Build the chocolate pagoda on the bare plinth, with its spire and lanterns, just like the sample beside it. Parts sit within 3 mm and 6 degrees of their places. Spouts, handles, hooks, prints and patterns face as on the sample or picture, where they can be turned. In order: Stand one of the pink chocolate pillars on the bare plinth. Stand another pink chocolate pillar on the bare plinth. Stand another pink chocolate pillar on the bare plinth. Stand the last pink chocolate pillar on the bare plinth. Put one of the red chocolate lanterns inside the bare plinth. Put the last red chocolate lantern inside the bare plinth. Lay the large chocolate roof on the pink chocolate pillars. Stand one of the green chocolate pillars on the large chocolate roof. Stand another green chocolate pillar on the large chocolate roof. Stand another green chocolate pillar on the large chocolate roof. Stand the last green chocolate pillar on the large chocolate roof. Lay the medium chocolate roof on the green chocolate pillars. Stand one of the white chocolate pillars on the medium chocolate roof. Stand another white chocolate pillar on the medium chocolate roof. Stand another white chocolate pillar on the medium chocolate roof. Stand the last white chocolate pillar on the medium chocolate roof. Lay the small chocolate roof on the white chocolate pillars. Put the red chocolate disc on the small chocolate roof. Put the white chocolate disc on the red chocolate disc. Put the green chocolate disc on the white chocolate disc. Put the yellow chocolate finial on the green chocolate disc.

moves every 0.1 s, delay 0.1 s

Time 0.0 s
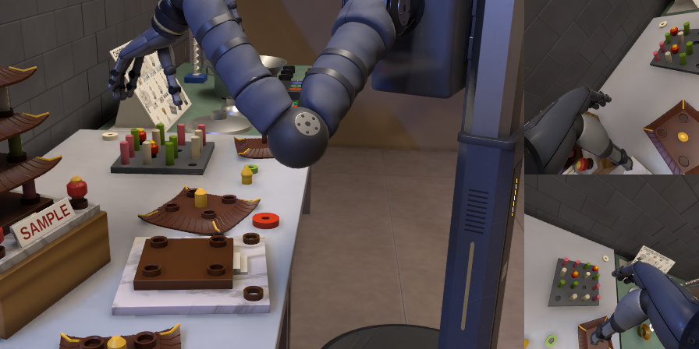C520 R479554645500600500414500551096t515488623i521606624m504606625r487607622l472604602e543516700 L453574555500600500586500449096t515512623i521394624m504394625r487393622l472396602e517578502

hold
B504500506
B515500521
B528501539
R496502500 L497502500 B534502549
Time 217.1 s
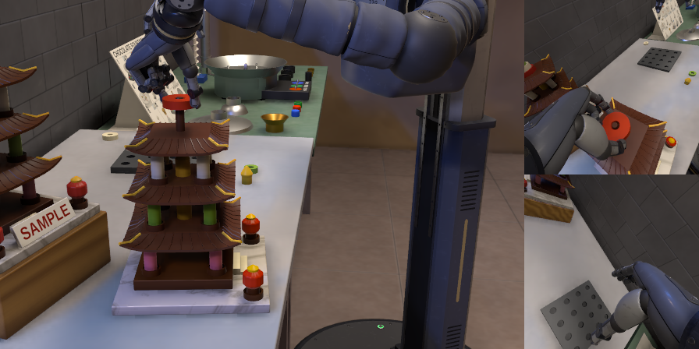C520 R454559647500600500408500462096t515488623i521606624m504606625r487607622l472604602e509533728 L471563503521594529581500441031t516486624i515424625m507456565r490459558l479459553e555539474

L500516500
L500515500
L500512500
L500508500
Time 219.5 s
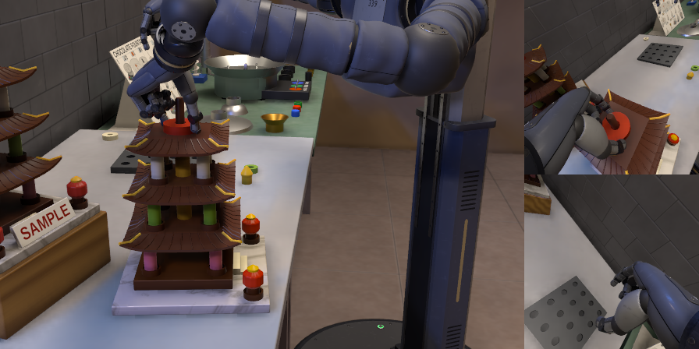C520 R442568660499600496403498475039t515509624i516584625m506543574r490540566l479539560e516534731 L471572503521594528581500441031t515486625i515424625m507456564r490458557l478458552e556543474

R466527537494518501500t500507500i500492500m500500498r500501498l500500498
R466528536494518501500t500501500i500498500m500500501r500501500l500499500
R467529535494518501500t500501500i500501500m500500501r500500501 L500501500
R468530534494518501500t500499500l500500501
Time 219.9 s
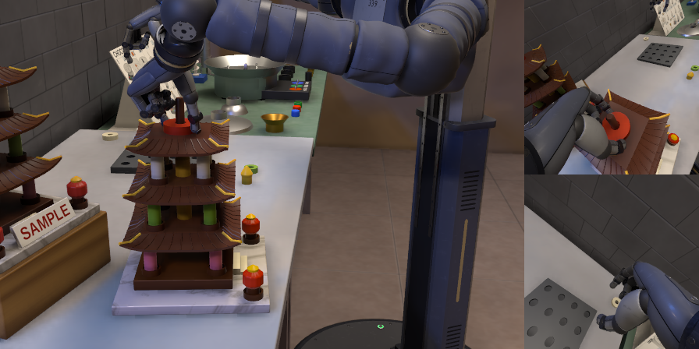C520 R428579676497599487400497499033t515513624i516579625m506543573r490540565l479539558e518535732 L471572503521594528581500441031t515486625i515424625m507456564r490458557l478458552e556543474

R468532533495518501500
R468534531495518501500
R470537529495517501500
R471540527495515501500
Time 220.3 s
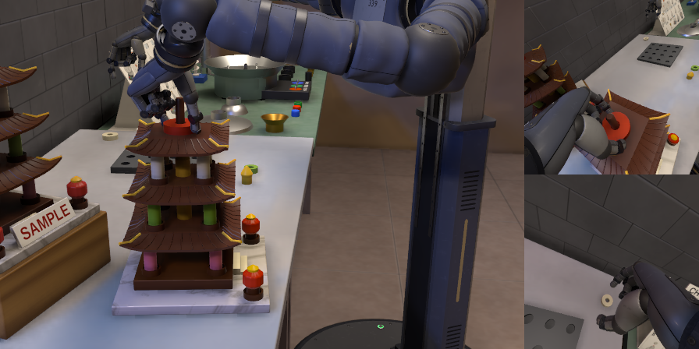C520 R414593690492598480403497526035t515512624i516581625m506543574r490540566l478539559e513537730 L471572503521594528581500441031t515486625i515424625m507456564r490458557l478458552e556543474

R474542524495513501500
R477545520496512501500e477511486
R483544515497509501500e479511486
R488539508498506501500
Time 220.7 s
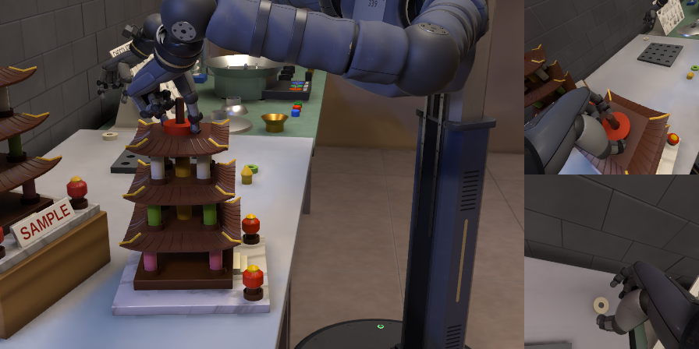C520 R403611701487596475410499545035t515512624i516581625m506543574r490540566l478539559e505541725 L471572503521594528581500441031t515486625i515424625m507456564r490458557l478458552e556543474

R494531504
R497522501500501500500
R499513500
hold
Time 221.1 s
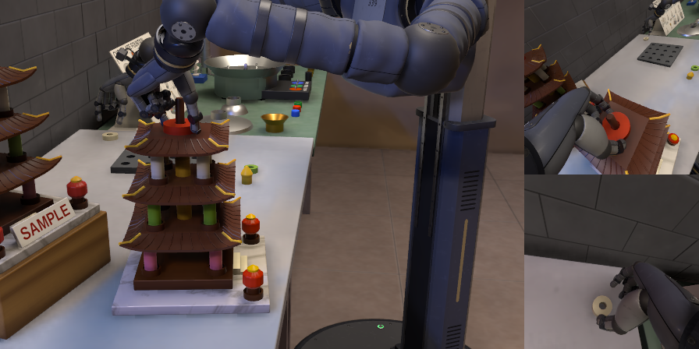C520 R399625703485596474413500549035t515512624i516581625m506543574r490540566l478539559e499546721 L471572503521594528581500441031t515486625i515424625m507456564r490458557l478458552e556543474

hold
hold
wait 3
R499499499
hold
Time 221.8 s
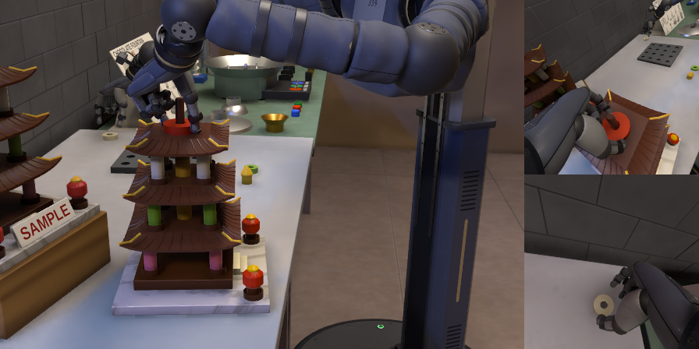C520 R399626703485596474413500549035t515512624i516581625m506543574r490540566l478539559e499546720 L471572503521594528581500441031t515486625i515424625m507456564r490458557l478458552e556543474

hold
hold
R501506501 Lt500496500i500504500
R501512501 Lt501500500i500501500
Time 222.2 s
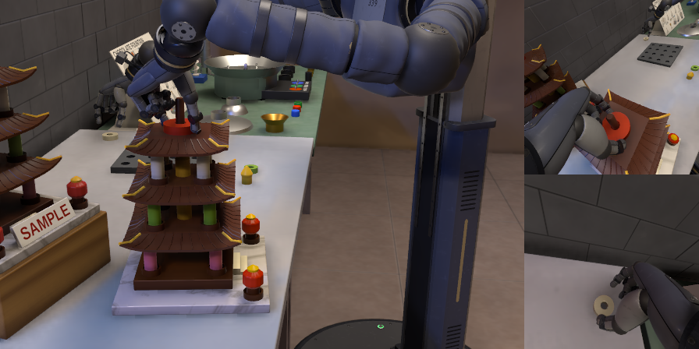C520 R399626703485596474413500549035t515512624i516581625m506543574r490540566l478539559e499546720 L471572503521594528581500441031t515486625i515424625m507456564r490458557l478458552e556543474

R501516500 Lt500502500i500499500
R500517500 Lt500503500i500497500
R500516501 Lt499504500i500496500
R500512500 Lt499506500i500491500m500500502r500500502l500501502
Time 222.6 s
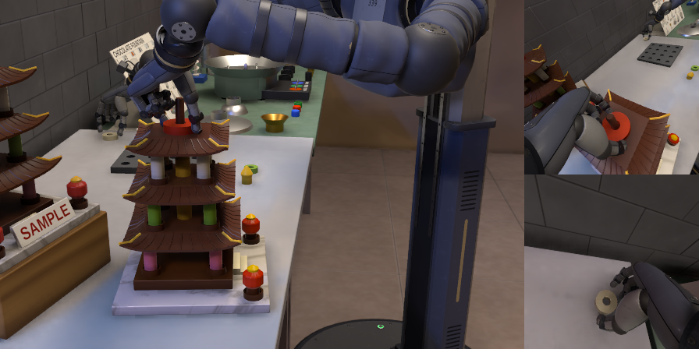C520 R399633703485596474413500549035t515512624i516581625m506543574r490540566l478539559e497549719 L471572503521594529581500441034t516488625i515422625m507456564r490458557l478458552e556543474

R500506500 Lt499506500i500491500m500501506r500500504l500502503
R500502500 Lt499506499i500492499m500501507r500501503l500501502
Lt500504499m500500506r501503504l501502503
Lt500498500i500502500m500500505r500501506l501501505
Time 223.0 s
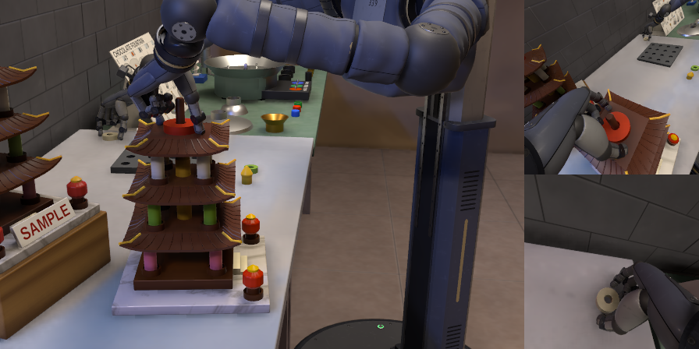C520 R399635703485596474413500549035t515512624i516581625m506543574r490540566l478539559e497550718 L471572503521594529581500441045t515494624i515412625m507457571r490459560l478460554e556543474

R500501500t499505500i499496500 L500499500t500491500i500509500m500500501r500500503l501500503
Ri499495500 L500495500t500490500m500500497r500499499l500499499
Rt500505500i500495500 L500489501t500491500i501507500m500500497l501500497
Rt500505500i500495500 L499483501t500504500i500495500m500500502r500500502l500500502e497491500
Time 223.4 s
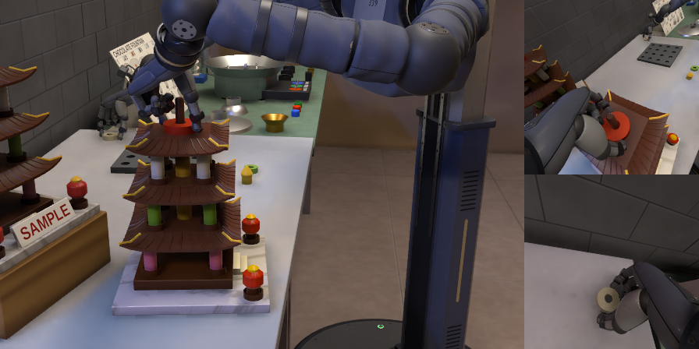C520 R399635703486596474413500549031t515514624i515578625m506543574r490540566l478539559e497550718 L471571502521594529581500441033t515487624i515420625m507456571r490459563l479460557e556543473

Ri500495500 L499479502t500506500r500500502l500500502e498488500
Rt500504500i500495500 L500472505l500500502
Rt499505500i500495500 L501470512r500500502l500500501
Ri500495500 L503485528
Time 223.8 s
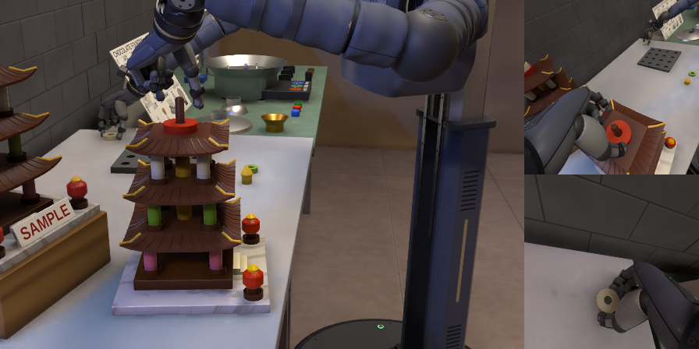C520 R399635703486596474413500549026t516517625i515572625m506543574r490540566l478539559e497550718 L471561504521594529581500441041t515492624i515415625m507457574r490460565l479461558e555539474

Rt499501500i500499500 L505504544500501500500r500500501
Rt500506499i501495499m500500499r500500498l500500499 L506516551500502500500
Rt500508499i501493499m500500497r500500497l501500497 L506520551500504500500e496506502
Rt500509499i501492499 L507522549499505501500
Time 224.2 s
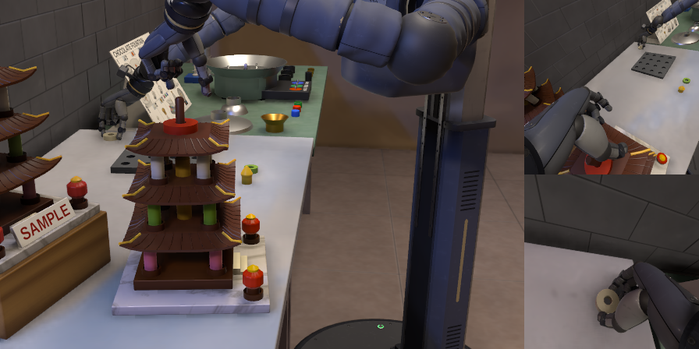C520 R399635703486596474413500549025t516517625i515571625m506543574r490540565l478539559e497550718 L473562522521594528579500439041t515492624i515414625m507457574r490460566l478461559e554539474

Rm500500497r500500497l501501497 L507523549499506502500
Rt500509499m500500497r500500497 L507524548499508502500
Rm500500497l500500498 L507524548499509502500
Rm500500497r500500497l500500498 L508525548499508502500
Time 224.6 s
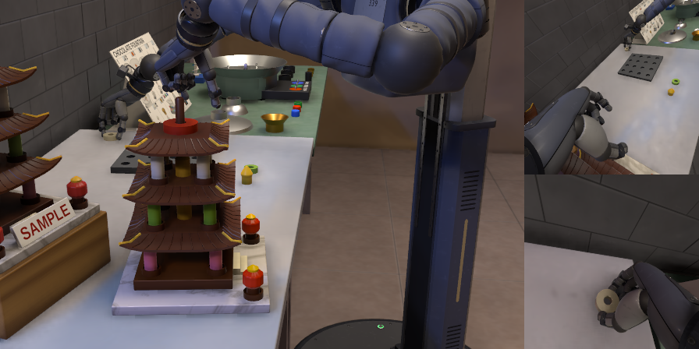C520 R399635703485596474413500549024t516518625i515570626m506543570r490540562l479540555e497550718 L476572543522595524573500431041t515492624i515414625m507457574r490460566l478461559e551543476

L508525548499508503500e483509511
Rm500500497r500501498l500501498 L508525548498509503500
L509525547498508503500
L509526547498507503500
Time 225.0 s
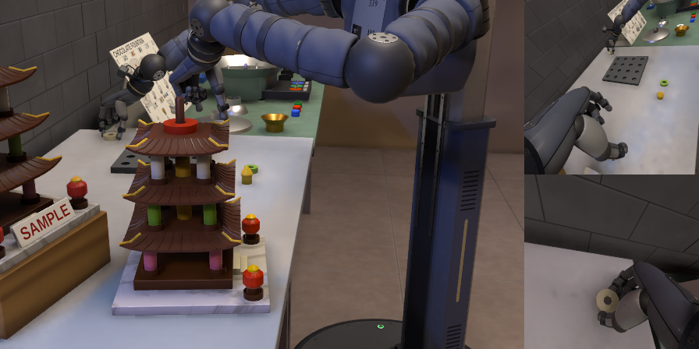C520 R399635703485596474413500549024t516518625i515570626m506543566r490540559l478540553e497550718 L480583563521596518563501422041t515492624i515414625m507457574r490460566l478461559e543547481

Rm500501499r500501499l500501499 L509526547498507504500
L510526547498507504500
L510527546498506503500e478511523
L510527546498506503500e478512526
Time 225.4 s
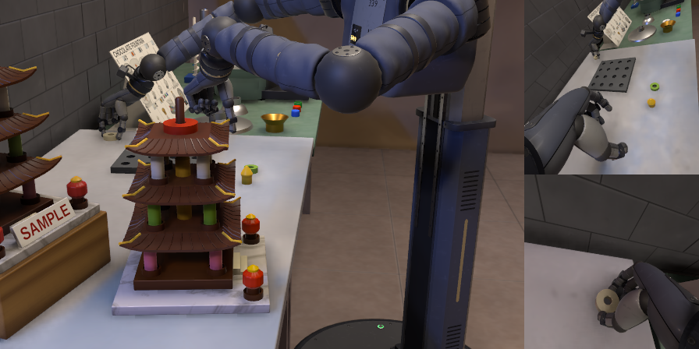C520 R399635703485596474413500549024t516518625i515570626m506544565r490541558l478541552e497550718 L483593580518597514556501417041t515492624i515414625m507457574r490460566l478461559e533553489

L510527546498505504500e479513528
L511527546498504504500e480514530
L511527545498504503500
L512527545498504503500
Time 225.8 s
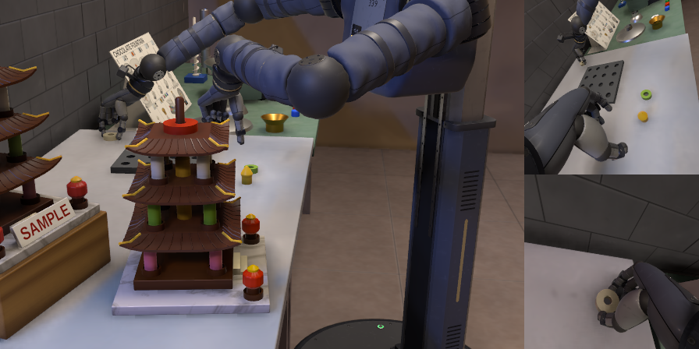C520 R399635703485596474413500549024t516518625i515570626m506544565r490541558l478542552e497550718 L488606602514599509548501413041t515492624i515414625m507457574r490460566l478461559e524558501

L512528545499504503500
L512527544499503502500
L512526541499503502500
L511523535499502502500
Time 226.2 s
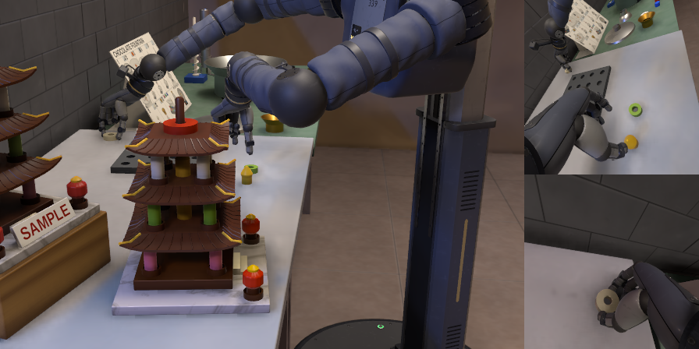C520 R399635703485596474413500549024t516518625i515570626m506544565r490541558l478542552e497550718 L493618621511599506543500410041t515492624i515414625m507457574r490460566l478461559e517566517

L510519529499502502500
L507513520
L505509513
L502504506
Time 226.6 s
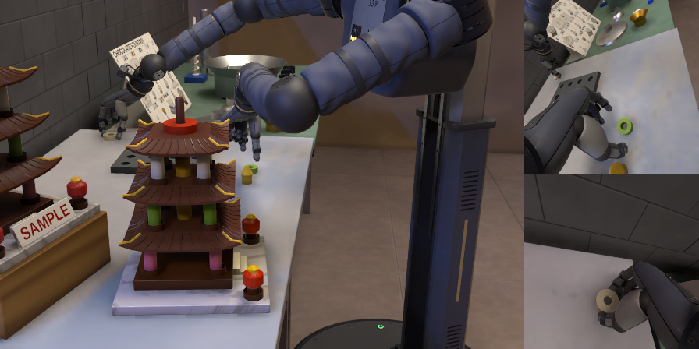C520 R399635703485596474413500549024t516518625i515570626m506544565r490541558l478542552e497550718 L496625632509599504541500409041t515492624i515414625m507457574r490460566l478461559e516572529

hold
hold
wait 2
R500496500
R500489499
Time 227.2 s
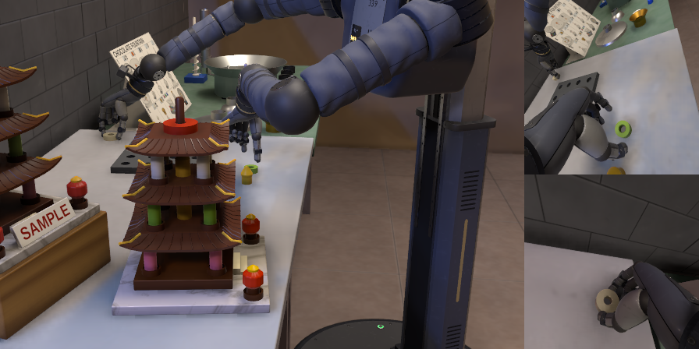C520 R399635703486596474413500549024t516518625i515570626m506544565r490541558l478542552e497550718 L497626633509599504541500409041t515492624i515414625m507457574r490460566l478461559e516573530

R501481492500499500500t501508499r499501499 L500500500
R504477483500497500500t501505499i500495499m500500501r500501500l501499501
R507473470499495500500m500500502r500500501l501499502
R509471462500494500500r500499502 L500500500500501500500
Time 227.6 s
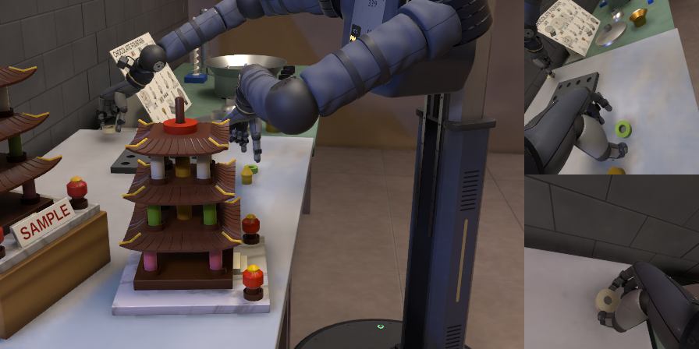C520 R400627698486596474412500547024t516518624i515570626m506544565r490542558l479541552e499547720 L497626633509599504541500409041t515492624i515414625m507457574r490460566l478461559e516573530

R510471455500492500500m500500502
R511473453500490500500
R512474452500489500500e497492499
R512475452500488500500
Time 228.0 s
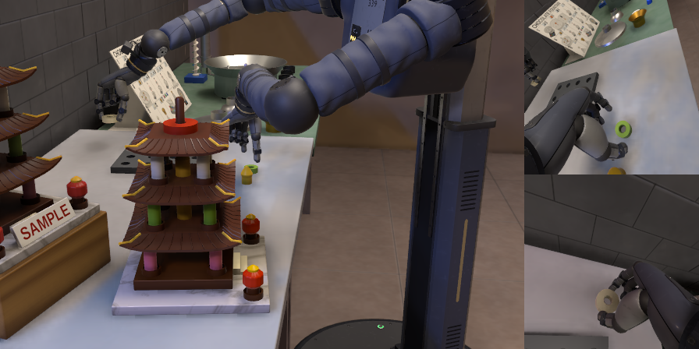C520 R405615679489596473406500535024t516518624i515570626m506544567r490541559l479541554e500544722 L497626633509599504541500409041t515492624i515414625m507457574r490460566l478461559e516573530

R512476451499487500500
R513477450499486500500t501507500i501494499
R513477450500486500500t500506500i500495499
R514477451500486499500r500500501l500500501
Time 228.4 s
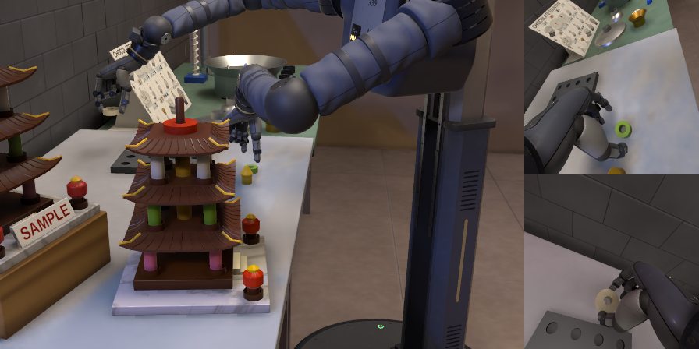C520 R410606661494595471402499520024t516518624i515570626m506544567r490541559l479541554e498542721 L497626633509599504541500409041t515492624i515414625m507457574r490460566l478461559e516573530

R514478451500486499500
R514479451500485500500i501495499
R514479450499485500500e484495486
R515479450499486500500
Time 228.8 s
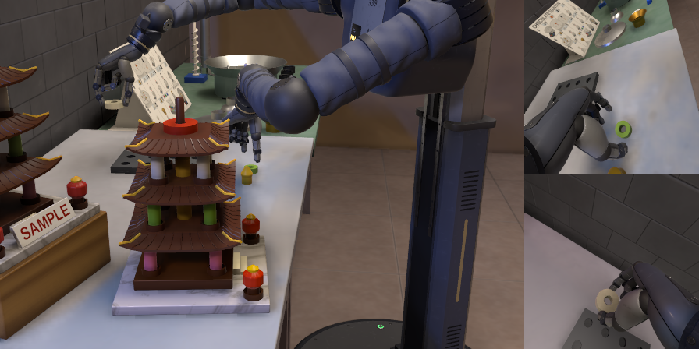C520 R417595637501596471400500496024t516518625i515571626m506544567r490541560l478540555e493541716 L497626633509599504541500409041t515492624i515414625m507457574r490460566l478461559e516573530

R515479450500486500500
R515480450500486500500
R515480451500487500500
R516481451500488500500
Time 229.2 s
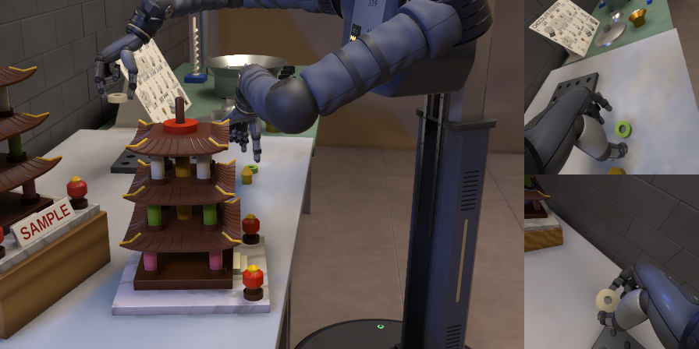C520 R423588619506596471403500478024t516518625i515571626m506544568r490541560l478540555e485539708 L497626633509599504541500409041t515492624i515414625m507457574r490460566l478461559e516573530

R516481450499488500500e480491472
R516481450499489500500e480491468
R517481450500490500500
R518481450500490500500
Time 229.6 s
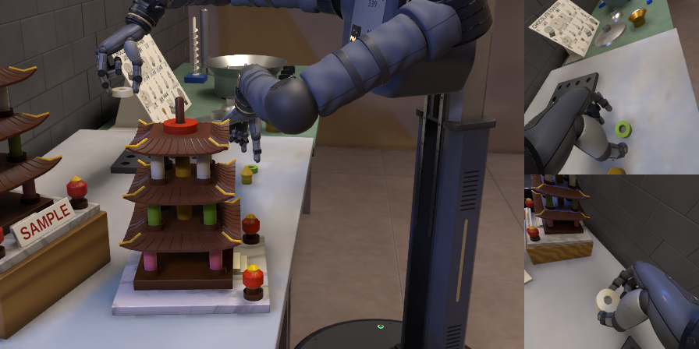C520 R431579595512595473409500459024t516518625i515571626m506544568r490541560l478540555e477537696 L497626633509599504541500409041t515492624i515414625m507457574r490460566l478461559e516573530

R518482451500491500500
R518482450500492500500
R518483450500493500500
R519483450499494500500
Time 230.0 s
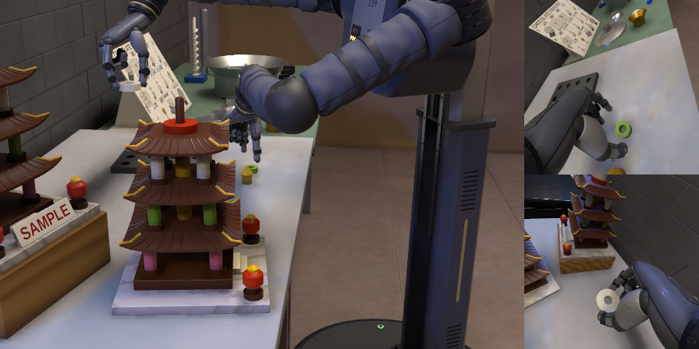C520 R439571574515596475415500448024t516518625i515571626m506544568r490541560l478540555e470534680 L497626633509599504541500409041t515492624i515414625m507457574r490460566l478461559e516573530

R519483451499494500500
R520483451500494500500
R520484450500495500500
R521485450500496500500
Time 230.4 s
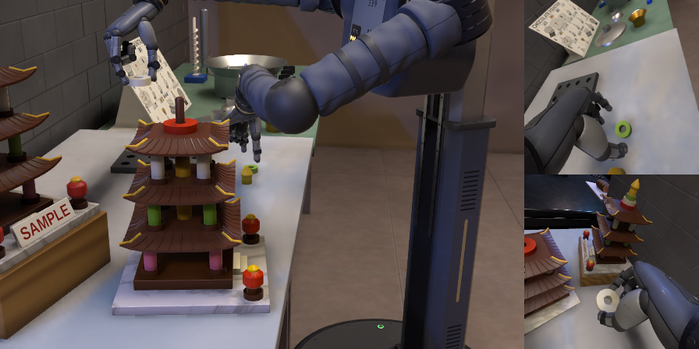C520 R448564553518596476420500440024t516518625i515571626m506544568r490541560l478540555e467530662 L497626633509599504541500409041t515492624i515414625m507457574r490460566l478461559e516573530

R521486450500496500500
R521486451499496501500
R522487451499496501500
R523488451500496500500
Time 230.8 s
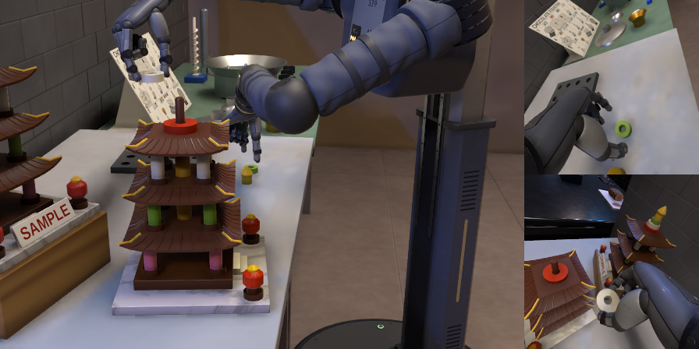C520 R457558531519596477424500436024t516518625i515571626m506544568r490541560l478540555e468526641 L497626633509599504541500409041t515492624i515414625m507457574r490460566l478461559e516573530

R524489452500496500500
R523492454499497500500e519486456
R521497460499498500500e520483462
R517500468
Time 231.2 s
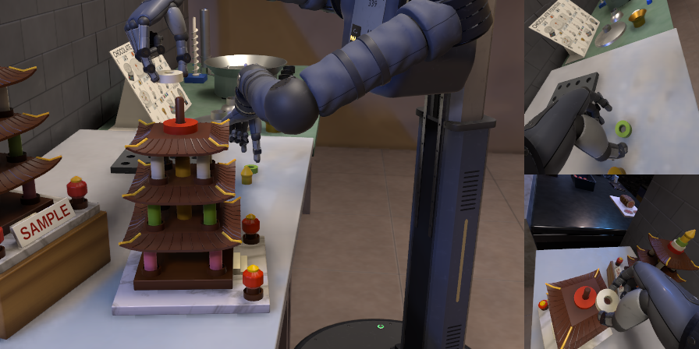C520 R467554511521595478427500431024t516518625i515571626m506544568r490541560l478540555e475522621 L497626633509599504541500409041t515492624i515414625m507457574r490460566l478461559e516573530

R511504479
R506507488
R502506495
hold
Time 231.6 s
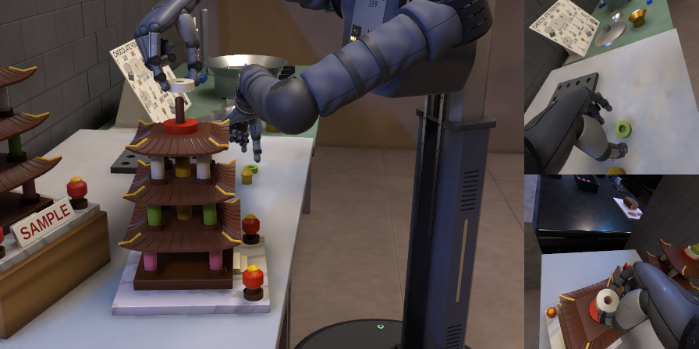C520 R471556503521595478427500431024t516518625i515571626m506544568r490541560l478540555e481520612 L497626633509599504541500409041t515492624i515414625m507457574r490460566l478461559e516573530

hold
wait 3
R500500501
hold
hold
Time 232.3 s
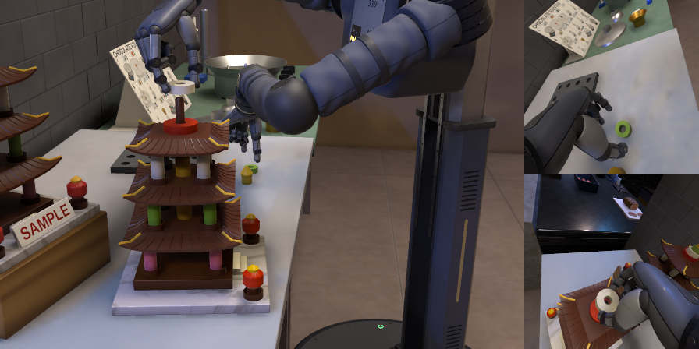C520 R471556503520595478427500431024t516518625i515571626m506544568r490541560l478540555e481520611 L497626633509599504541500409041t515492624i515414625m507457574r490460566l478461559e516573530

hold
R500502500 Lt500495500i500506500
R499504500
R499505500501500500500 Lt500495500i500506500
R499505501 Lt500496500i500504500
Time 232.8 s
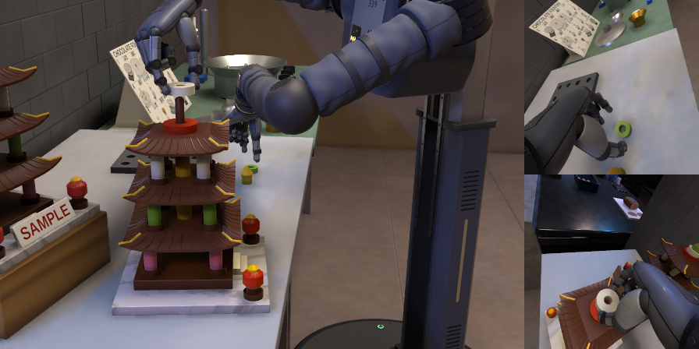C520 R471557503521595478427500431024t516518625i515571626m506544568r490541560l478540555e481521611 L497626633509599504541500409036t515489624i515419625m507457574r490460566l478461559e516573530

R501507500 Lt500497500
R500509500 Lt500497500
R500512500 Lt500497500i500504500m500500499r500500499
R500515501 Lt500499500i500501500m499500500r499500500
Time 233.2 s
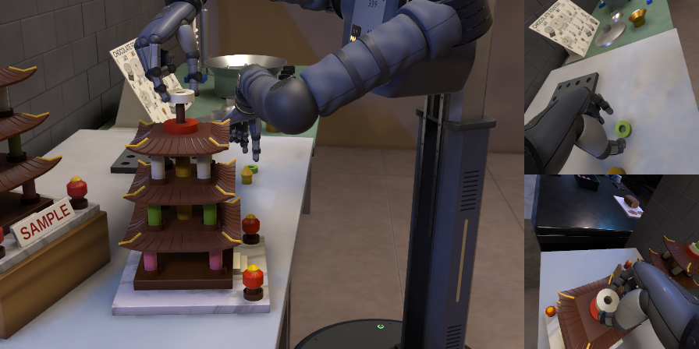C520 R471560503521596479427500431024t516518625i515571626m506544568r490541560l478540555e480522611 L497626633509599504541500409030t515485624i515422625m507457574r490460566l478461559e516573530

R500516500 Lt500496500i500504500
R500515500 Lt500500501i500498500m500500501
R501512500 Lt500501500
R500508500 Lr501500500
